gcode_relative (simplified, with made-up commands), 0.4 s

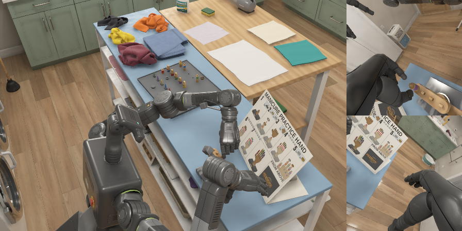R 411 -401 323, 0 0 -100, 100 0 0, 96, tips 15 -12 123, 21 106 124, 4 106 125, -13 107 122, -28 104 102. L 492 -146 222, -3 -5 -100, 48 87 -6, 14, tips 15 -27 124, 15 -68 125, 7 -43 70, -10 -41 61, -22 -41 55. Base. Camera -13 -940 1296, 26 69 -68, 92 -40 -5

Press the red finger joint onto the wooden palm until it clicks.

T2 G91 G1 X0.4 Y0.1 Z27.7 A0.0 B0.0 C0.0 S13.0
T2 M100 (middle) 0.0 -0.5 2.8
T2 M100 (ring) 0.2 0.5 2.8
T2 M100 (little) 0.5 0.6 2.3
